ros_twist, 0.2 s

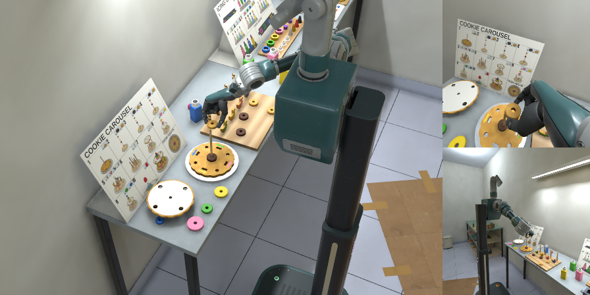R 420 -171 189, 2 42 -91, 100 -5 0, 20, tips 16 22 124, 15 69 125, 6 45 63, -10 43 57, -22 42 51. Base. Camera -202 1114 1530, 29 -63 -72, -92 -40 -2

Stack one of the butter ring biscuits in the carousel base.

twist: {linear: {x: 0.004, y: 0.023, z: -0.003}, angular: {x: 0.00, y: 0.00, z: 0.00}}
gripper: {position: 0.005}
thumb: {thumb_x: 0.000, thumb_y: 0.000, thumb_z: 0.000}
index: {index_x: 0.000, index_y: 0.000, index_z: 0.000}
middle: {middle_x: 0.000, middle_y: 0.000, middle_z: 0.000}
ring: {ring_x: 0.000, ring_y: 0.000, ring_z: 0.000}
little: {little_x: 0.000, little_y: 0.000, little_z: 0.000}
cmd_vel: {linear: {x: 0.000, y: 0.000}, angular: {z: 0.00}}
